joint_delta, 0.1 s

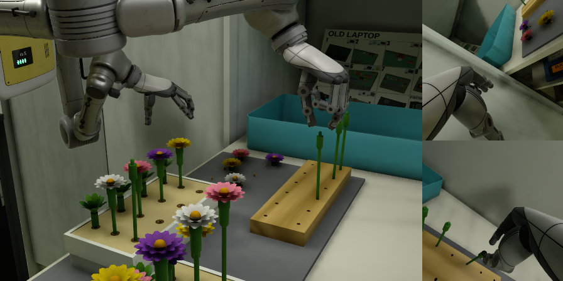R joints 82 41 -63 65 -126 77 -120, 802 -153 196, 0 0 -100, 95 -31 0, 9, tips 16 32 134, 16 69 136, 7 47 80, -11 44 71. L joints -1 7 -45 139 -51 -110 26, 396 207 71, 11 37 -92, -95 -24 -21, 104, tips 9 10 133, 25 -112 135, 6 -113 135, -11 -113 131. Torso joints 715. Base. Camera 769 -1013 459, -19 92 -34, 98 20 -1

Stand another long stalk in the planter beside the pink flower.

R498502500502500499500499t500500500i500500500m500500500r500500500 B500500500
